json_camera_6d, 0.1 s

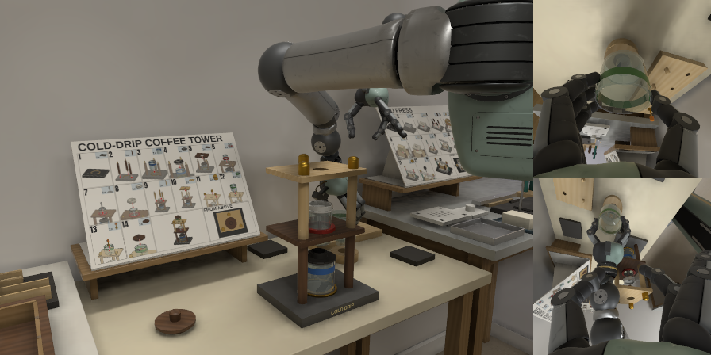R 268 -122 1111, -22 97 -11, 81 11 -57, 49, tips 0 -34 145, 23 101 131, 0 33 147, -23 102 129. L 214 110 1144, 26 87 41, -67 -14 73, 73, tips 0 47 145, 23 -38 146, 0 -43 147, -23 -38 147. Base. Camera 466, -1 -98 -20
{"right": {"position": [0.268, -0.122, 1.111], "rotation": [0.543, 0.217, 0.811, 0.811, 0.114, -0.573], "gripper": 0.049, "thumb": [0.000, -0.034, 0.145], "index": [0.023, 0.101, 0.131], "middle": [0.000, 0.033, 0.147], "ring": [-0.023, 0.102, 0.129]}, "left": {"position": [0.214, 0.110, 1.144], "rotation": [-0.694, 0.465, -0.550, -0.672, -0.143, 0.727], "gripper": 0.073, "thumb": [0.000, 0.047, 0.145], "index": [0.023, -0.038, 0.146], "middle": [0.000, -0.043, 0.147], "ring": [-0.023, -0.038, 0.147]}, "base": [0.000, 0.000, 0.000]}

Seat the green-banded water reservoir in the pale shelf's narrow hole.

{"right": {"position": [0.267, -0.121, 1.111], "rotation": [0.544, 0.215, 0.811, 0.811, 0.113, -0.574], "gripper": 0.049, "thumb": [0.000, -0.034, 0.145], "index": [0.023, 0.103, 0.129], "middle": [0.000, 0.032, 0.147], "ring": [-0.023, 0.102, 0.130]}, "left": {"position": [0.182, 0.084, 1.129], "rotation": [-0.693, 0.466, -0.550, -0.672, -0.141, 0.727], "gripper": 0.058, "thumb": [0.000, 0.029, 0.143], "index": [0.023, -0.028, 0.145], "middle": [0.000, -0.032, 0.146], "ring": [-0.023, -0.028, 0.146]}, "base": [0.000, 0.000, 0.000]}
